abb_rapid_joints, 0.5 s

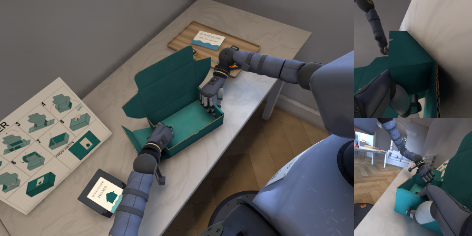R joints 44 27 -49 63 112 -89 -69, 472 -101 38, -44 32 -84, -2 93 36, 3, tips 20 36 124, 23 56 126, 4 52 125, -12 51 121, -27 50 109. L joints 24 48 -52 108 43 -23 -62, 540 131 42, 82 -4 -57, 5 100 0, 13, tips 19 -25 108, 18 -62 108, 6 -45 64, -10 -42 58, -22 -41 53. Torso joints 685. Base. Camera 88 238 811, 50 -22 -84, -58 -81 -13
T_ROB_R: MoveAbsJ [44.2,27.5,-48.9,63.0,111.6,-88.6,-68.7], vmax, fine, tool0;
T_ROB_R: g_MoveTo 2.8;
T_ROB_R: Set_thumb [20.3,36.2,124.1];
T_ROB_R: Set_index [23.0,55.8,126.3];
T_ROB_R: Set_middle [4.4,52.3,125.2];
T_ROB_R: Set_ring [-11.9,50.6,120.8];
T_ROB_R: Set_little [-27.0,50.3,108.8];
T_ROB_L: MoveAbsJ [24.4,47.8,-51.9,108.5,43.1,-23.4,-61.8], vmax, fine, tool0;
T_ROB_L: g_MoveTo 13.4;
T_ROB_L: Set_thumb [18.7,-25.0,107.9];
T_ROB_L: Set_index [18.3,-61.5,108.1];
T_ROB_L: Set_middle [6.5,-45.3,63.7];
T_ROB_L: Set_ring [-10.1,-41.6,58.1];
T_ROB_L: Set_little [-21.9,-41.2,53.1];
Set_torso [685.4];
Set_base [0.0,0.0,0.0];

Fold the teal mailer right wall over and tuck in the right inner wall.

T_ROB_R: MoveAbsJ [43.4,26.4,-48.9,59.6,112.2,-89.5,-69.7], vmax, fine, tool0;
T_ROB_R: g_MoveTo 0.0;
T_ROB_R: Set_thumb [18.2,61.1,114.2];
T_ROB_R: Set_index [19.6,39.0,120.3];
T_ROB_R: Set_middle [4.7,45.4,121.8];
T_ROB_R: Set_ring [-11.7,49.4,120.3];
T_ROB_R: Set_little [-27.6,50.3,108.6];
T_ROB_L: MoveAbsJ [33.6,49.1,-56.1,107.9,57.4,-33.4,-61.1], vmax, fine, tool0;
T_ROB_L: g_MoveTo 13.9;
T_ROB_L: Set_thumb [17.1,-26.4,106.2];
T_ROB_L: Set_index [18.1,-65.3,108.2];
T_ROB_L: Set_middle [5.3,-44.5,81.5];
T_ROB_L: Set_ring [-10.1,-39.1,64.9];
T_ROB_L: Set_little [-21.4,-39.3,59.1];
Set_torso [684.2];
Set_base [-0.1,0.0,0.0];
